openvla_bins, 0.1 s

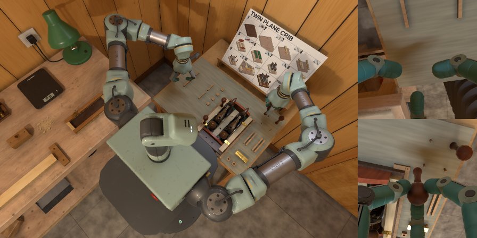R 446 -54 1108, 0 38 92, 47 81 -34, 21, tips 0 -18 146, 16 9 146, -16 10 146. L 17 -216 1178, 0 39 92, 91 38 -16, 40, tips 0 28 133, 24 -14 132, -24 -14 133. Base. Camera 1153, 0 -39 -92

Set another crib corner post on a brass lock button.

111 135 124 128 139 153 11 128 128 128 128 128 128 128 128 128 128 128 128 128 128 128 72 128 128 128 128 128 128 128 128 128 128 128 128
